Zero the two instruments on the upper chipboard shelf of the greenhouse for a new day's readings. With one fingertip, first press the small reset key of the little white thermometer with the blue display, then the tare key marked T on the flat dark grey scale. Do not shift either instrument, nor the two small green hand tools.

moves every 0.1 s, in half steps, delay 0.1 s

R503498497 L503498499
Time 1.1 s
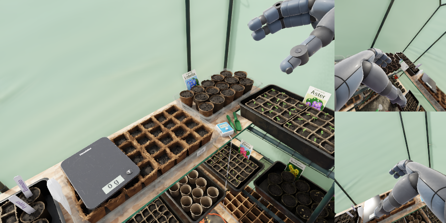C537 R533529321412547502496488599082t517489604i526592607m507592607e644527316 L502576186483536592597489522083t517511604i526408607m507408607e543621111

Rt509506502i500503499m500503499
R503496499t536528499i500511497m500511497
Rt550554486i500527488m500527488
Rt539573469i500527486m500527486
Rt502574459i500521486m500521486
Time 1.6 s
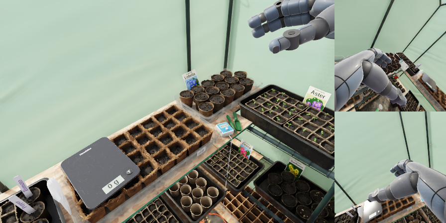C537 R533528321412547502496488599075t551513604i526604603m507604603e644527316 L502576186483536592597489522083t517511604i526408607m507408607e543621111

Rt483551470i500511491m500511491
Rt484524485i500506494m500506494
Rt492508495i500500501m500500501
Rt495502500i500481515m500481515
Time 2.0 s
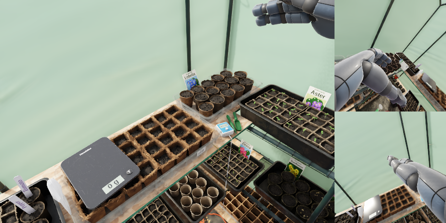C537 R533528321412547502496488599025t556585565i526626589m507626589e644527316 L502576186483536592597489522083t517511604i526408607m507408607e543621111

Rt492499503i500448525m500448525
Ri500427516m500427516
Rt495497502i500436503m500436503
Rt496498500i500469497m500469497
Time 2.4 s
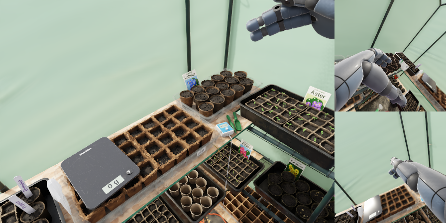C537 R533528321412547502496488599000t549586566i526593610m507593610e644527316 L502576186483536592597489522083t517511604i526408607m507408607e543621111

Ri500489497m500489497
Ri500493497m500493497
hold
R504508506503500497500
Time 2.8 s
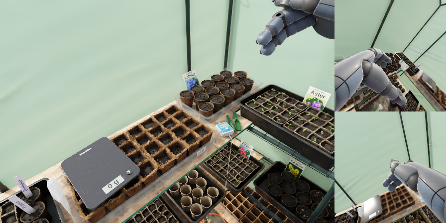C537 R533528321412547502496488599000t544584567i526545609m507545609e644527316 L502576186483536592597489522083t517511604i526408607m507408607e543621111

R507522520508500491500
R510540537515502485500
R513556551519502480500
R512564558523502477500
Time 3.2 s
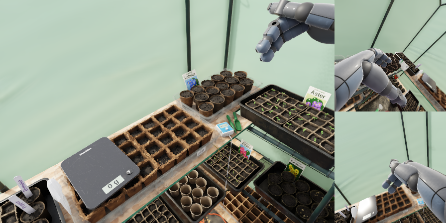C537 R534534326415553506496482598000t544584567i526541607m507541607e645528316 L502576186483536592597489522083t517511604i526408607m507408607e543621111

R513568560524504475500
R513568560524504475500e496494498
R512566558524502475500
R512566558524502475500
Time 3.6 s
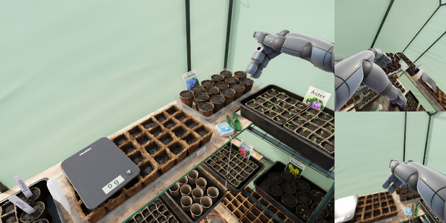C537 R537550340426565518493466594000t544584567i526541607m507541607e646529315 L502576186483536592597489522083t517511604i526408607m507408607e543621111

R512566558524504475500
R512570558524504475500
R512570558524502475500
R512568558524502475500
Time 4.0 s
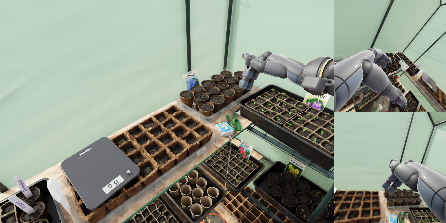C537 R539563352439573530488454588000t544584567i526541607m507541607e643530318 L502576186483536592597489522083t517511604i526408607m507408607e543621111

R512568558523504477500
R510570557523504477500
R511570555524502475500e460522527
R511572555524502475500e456524527
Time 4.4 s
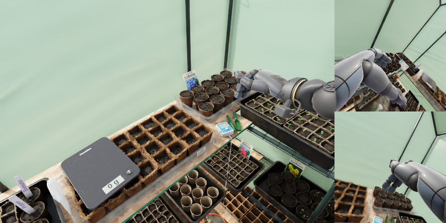C537 R542582367455577546479441578000t544584567i526541607m507541607e637534323 L502576186483536592597489522083t517511604i526408607m507408607e543621111

R511570555525504476500 L502498496
R512572553525504476500
R510574552523502477500
R510574552523502477500
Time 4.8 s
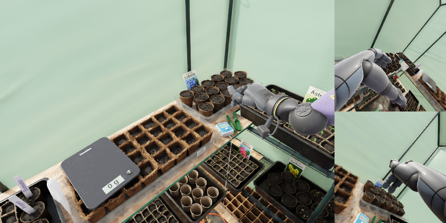C537 R544598380471574561468432566000t544584567i526541607m507541607e628541329 L502576186483536592597489522083t517511604i526408607m507408607e543621111

R511574550524504475500
R511570546517502481500
R509562539509500489500
R507546529
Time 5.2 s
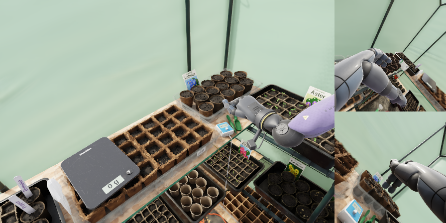C537 R546615392484567572457429556000t544584567i526541607m507541607e619553333 L502576186483536592597489522083t517511604i526408607m507408607e543621111

R507534520
R504518511
hold
hold
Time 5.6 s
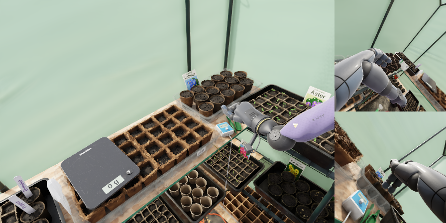C537 R547624398485566573456429555000t544584567i526541607m507541607e616559334 L502576186483536592597489522083t517511604i526408607m507408607e543621111

R503496497
hold
R501502498
R498520499
R496540500
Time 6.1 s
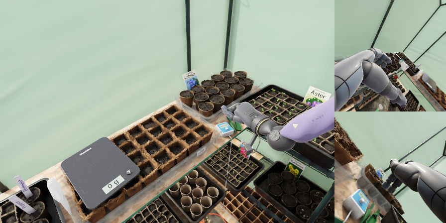C537 R547624398485566573456429555000t544584567i526541607m507541607e616559335 L502576186483536592597489522083t517511604i526408607m507408607e543621111

R496546498
R499542497
R502528496
R502518496502502501500
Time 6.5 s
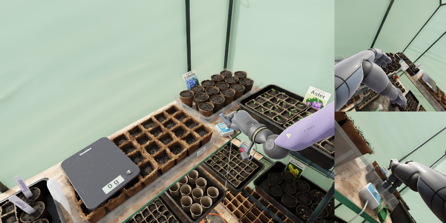C537 R546634398485566573456429555000t544584567i526541607m507541607e612567335 L502576186483536592597489522083t517511604i526408607m507408607e543621111

R501510498
R501510498500500500500
R503508499
R503508497
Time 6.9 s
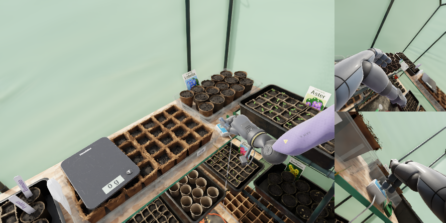C537 R546638398486566574457429555000t544584567i526541607m507541607e611570335 L502576186483536592597489522083t517511604i526408607m507408607e543621111

R503506499i500499500
hold
hold
R502502496i500498499
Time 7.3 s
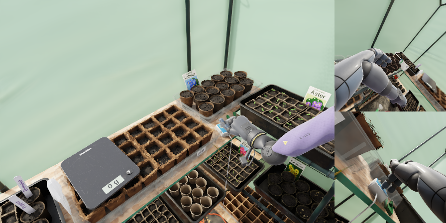C537 R546639398485566574457429555000t544584567i526542607m507542607e610571335 L502576186483536592597489522083t517511604i526408607m507408607e543621111

R502498496
R502484496i500497499
R502466496
R498448495
R487434490500498500500i500499500
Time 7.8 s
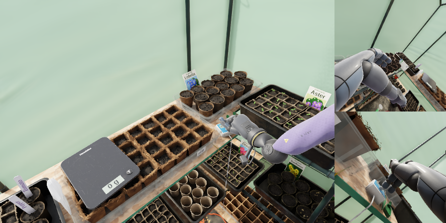C537 R546637398486566574456429555000t544584567i526541607m507541607e611568335 L502576186483536592597489522083t517511604i526408607m507408607e543621111

R470426478500492500500i500501500
R451422468502486501500
R437430460502482501500
R427444451500482500500
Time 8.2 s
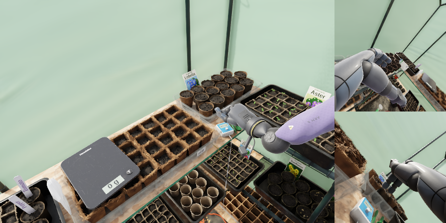C537 R540621394481566573453429552000t544584567i526541607m507541607e615560335 L502576186483536592597489522083t517511604i526408607m507408607e543621111

R422456449499482502500
R419466446499480502500
R417472445502480501500
R415478444502480501500
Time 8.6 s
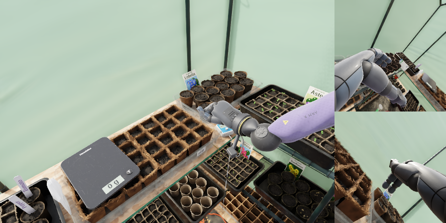C537 R522612383471566569447429546000t544584567i526541607m507541607e613561335 L502576186483536592597489523083t517511604i526408607m507408607e543621111

R414482446502480501500
R416484447499480502500
R417488445499480502500
R415490444502480501500
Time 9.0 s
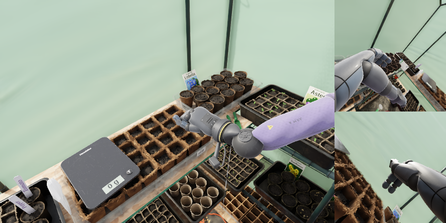C537 R503608371461566565441428537000t544584567i526541607m507541607e606570335 L502576186483536592597489523083t517511604i526408607m507408607e543621111

R415494444502480501500
R413498443501480503500e437538484
R415500444499480502500e434534481
R419502446500482500500
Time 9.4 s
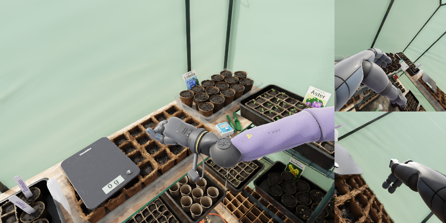C537 R486607361453565559437428528000t544584567i526541607m507541607e594579332 L502576186483536592597489523083t517511604i526408607m507408607e543621111

R429506452500484500500
R439504459502488501500
R457504468
R470502478
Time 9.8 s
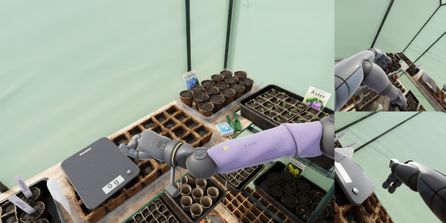C537 R466609349445565553433428519000t544584567i526541607m507541607e581586327 L502576186483536592597489523083t517511604i526408607m507408607e543621111

R487500490
R498496495499498502500
hold
R503496499500500500500
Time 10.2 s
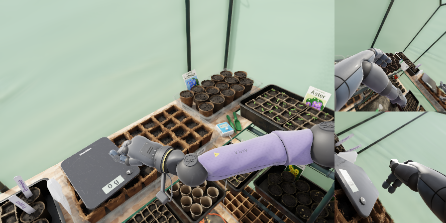C537 R462610347444565552434428519000t544584567i526541607m507541607e577588325 L502576186483536592597489522083t517511604i526408607m507408607e543621111

R503498499
R504502495
R507518490
R507534483
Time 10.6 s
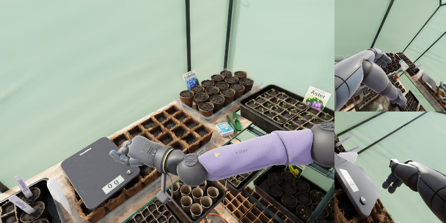C537 R462610347444565552433428519000t544584567i526541607m507541607e577588325 L502576186483536592597489522083t517511604i526408607m507408607e543621111

R506542485
R505538493
R503528497
R502518496e492504494
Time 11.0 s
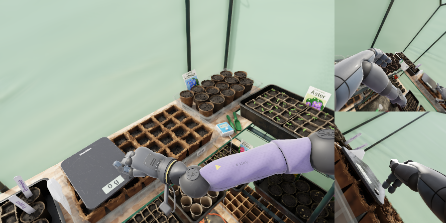C537 R463618344444565552433428519000t544584567i526541607m507541607e577592323 L502576186483536592597489522083t517511604i526408607m507408607e543621111

R503508499
R503502499
R503506497
R503506499i500499500
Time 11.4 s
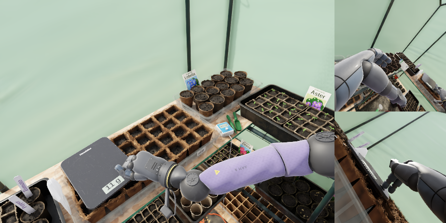C537 R463622344444565552434428518000t544584567i526541607m507541607e577593323 L502576186483536592597489522083t517511604i526408607m507408607e543621111

R501504498
hold
hold
R503488499i500498499
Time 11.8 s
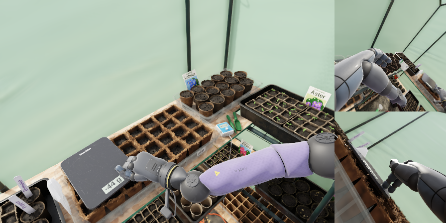C537 R463623344444564552434427519000t544584567i526542607m507542607e577593322 L502576186483536592597489522083t517511604i526408607m507408607e543621111

R503470497
R506452496
R511438489
R525430476
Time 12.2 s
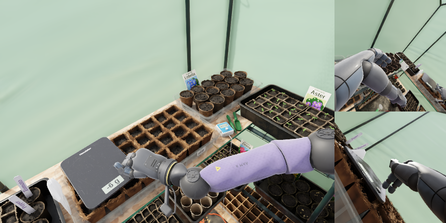C537 R463618344444565552433428519000t544584567i526541607m507541607e578591324 L502576186483536592597489522083t517511604i526408607m507408607e543621111

R539430465
R550438454
R555450447
R554464449i500500501
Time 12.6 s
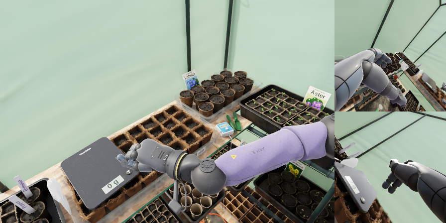C537 R469605338444565552434428519000t544584567i526541606m507541606e584584329 L502576186483536592597489522083t517511604i526408607m507408607e543621111

R551472452i500500501
R543478462i500500501
R531484474i500500499e510482507
R515492485i500500499e503490503
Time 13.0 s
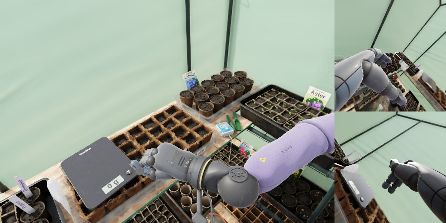C537 R481598327444564552434428518000t544584567i526541607m507541607e591580332 L502576186483536592597489522083t517511604i526408607m507408607e543621111

hold
hold
hold
hold
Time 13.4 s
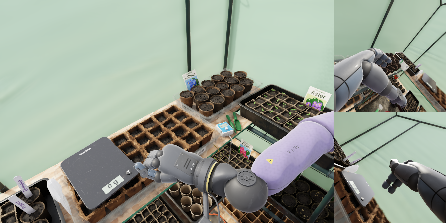C537 R483597325444565552434428519000t544584567i526541606m507541606e592579332 L502576186483536592597489522083t517511604i526408607m507408607e543621111

hold
R503496497
R503494497
R503494497
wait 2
Rt501500501i500500501
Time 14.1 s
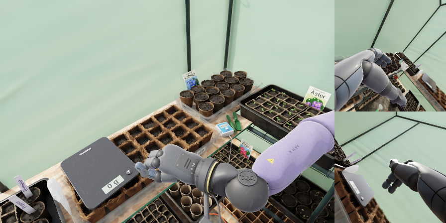C537 R483597325444565552434428519000t544584567i526541606m507541606e592579332 L502576186483536592597489522083t517511604i526408607m507408607e543621111

Rt510492508i500508503m500508503
Rt514464527i500524504m500521504
Rt495431538i500537502m500537502
Rt466418529i500542498m500542498
Rt463441514m500529496
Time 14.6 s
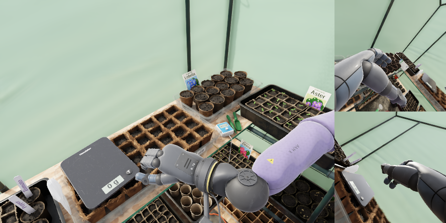C537 R483597325444565552434428519000t558553592i526562611m507562611e592579332 L502576186483536592597489522083t517511604i526408607m507408607e543621111

Rt472465499i500516496m500516496
Rt488484496
Rt494492497
Rt497496499
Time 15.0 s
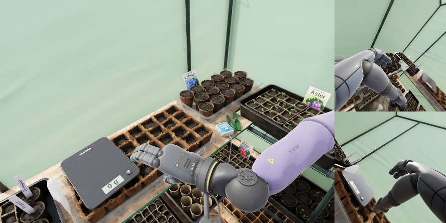C537 R483597325444565552434428519082t520493605i526591607m507591607e592579332 L502576186483536592597489522083t517511604i526408607m507408607e543621111

hold
hold
hold
hold
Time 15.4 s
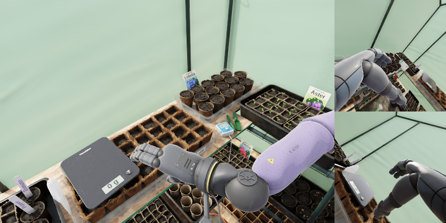C537 R483597325444565552434428519082t517488604i526592606m507592606e592579332 L502576186483536592597489522083t517511604i526408607m507408607e543621111

hold
hold
hold
hold
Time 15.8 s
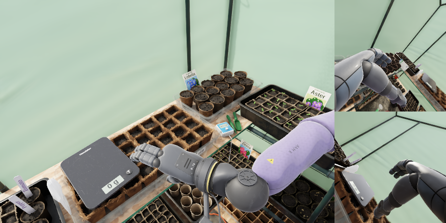C537 R483597325444565552434428519082t517489604i526592606m507592606e592579332 L502576186483536592597489522083t517511604i526408607m507408607e543621111

done
